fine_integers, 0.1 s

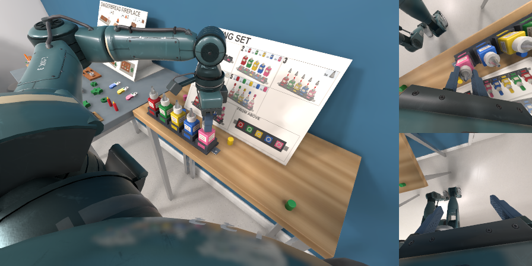R 287 -326 242, 0 0 -100, 0 -100 0, 110. L 376 281 96, -1 0 -100, 66 75 -1, 28. Base. Camera 89 54 431, 52 46 -72, 67 -75 0
28720,-32596,24240,-31413,-20,-66,11000,37636,28081,9579,-11105,-29335,79,2752,0,0,0

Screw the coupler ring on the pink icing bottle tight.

28737,-32631,24191,-31419,-14,-66,11000,37673,28041,9486,-9588,-29861,175,2369,-3,13,2
